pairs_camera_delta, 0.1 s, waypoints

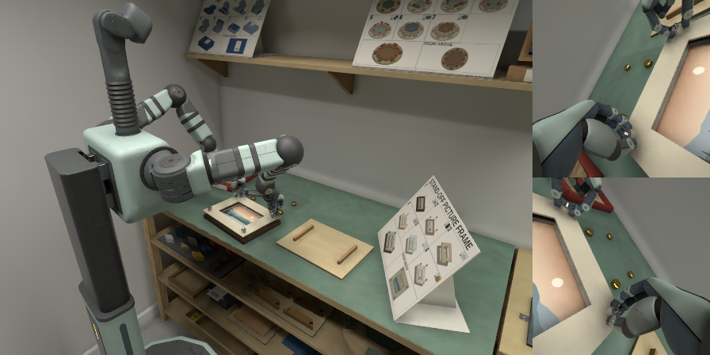R 30 143 1325, 1 90 44, 45 -39 80, 9, tips 11 26 104, 20 49 105, 4 47 105, -8 36 47. L -119 75 1467, 0 90 44, -91 18 -37, 9, tips 12 -25 104, 20 -48 105, 5 -46 105, -8 -36 47. Base. Camera 1617, -1 -90 -43

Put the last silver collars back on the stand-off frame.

R: position x=+0 y=+1 z=+1 rotation rx=+0.5 ry=-0.2 rz=-0.1 grip=-9 thumb thumb_x=+2 thumb_y=+15 thumb_z=-5 index index_x=-2 index_y=-8 index_z=-3 middle middle_x=+0 middle_y=-6 middle_z=-3 ring ring_x=+0 ring_y=-1 ring_z=+1 | L: position x=+0 y=+1 z=+1 rotation rx=+0.0 ry=+0.3 rz=+0.4 grip=-9 thumb thumb_x=+1 thumb_y=-14 thumb_z=-4 index index_x=-2 index_y=+7 index_z=-3 middle middle_x=+0 middle_y=+7 middle_z=-4 ring ring_x=+0 ring_y=+1 ring_z=+1 | base forward=+0 left=+0 turn_left=+0.0
